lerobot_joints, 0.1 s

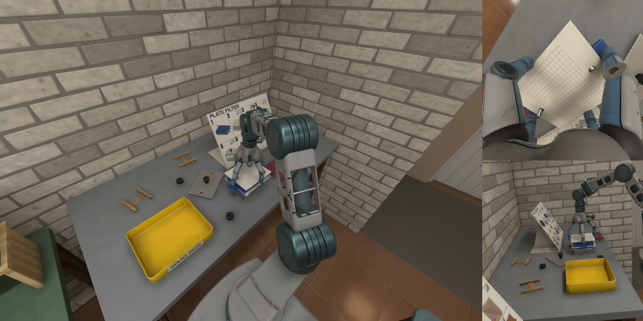R joints 92 -66 26 93 -1 61 -26, 432 -346 86, 0 0 -100, 100 1 0, 138, tips 0 -78 158, 97 0 156, 0 79 158, -97 0 156. Torso joints 575. Base. Camera 1 105 705, 55 -51 -66, -69 -73 0
{"j1.pos": 91.5, "j2.pos": -65.6, "j3.pos": 26.4, "j4.pos": 92.8, "j5.pos": -0.6, "j6.pos": 60.7, "j7.pos": -26.1, "grip.pos": 86, "thumb_x.pos": 0.0, "thumb_y.pos": -77.6, "thumb_z.pos": 157.7, "index_x.pos": 97.1, "index_y.pos": 0.0, "index_z.pos": 156.1, "middle_x.pos": 0.0, "middle_y.pos": 79.1, "middle_z.pos": 158.4, "ring_x.pos": -97.2, "ring_y.pos": 0.0, "ring_z.pos": 156.1, "t1.pos": 575.3, "forward.pos": 0.0, "left.pos": 0.0, "turn_left.pos": 0.0}

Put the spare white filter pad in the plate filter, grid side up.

{"j1.pos": 91.5, "j2.pos": -65.8, "j3.pos": 27.2, "j4.pos": 93.5, "j5.pos": -0.6, "j6.pos": 59.0, "j7.pos": -26.1, "grip.pos": 77, "thumb_x.pos": 0.0, "thumb_y.pos": -66.1, "thumb_z.pos": 159.2, "index_x.pos": 97.0, "index_y.pos": 0.0, "index_z.pos": 156.2, "middle_x.pos": 0.0, "middle_y.pos": 61.1, "middle_z.pos": 159.9, "ring_x.pos": -97.9, "ring_y.pos": 0.0, "ring_z.pos": 155.7, "t1.pos": 575.4, "forward.pos": -0.1, "left.pos": 0.0, "turn_left.pos": 0.0}
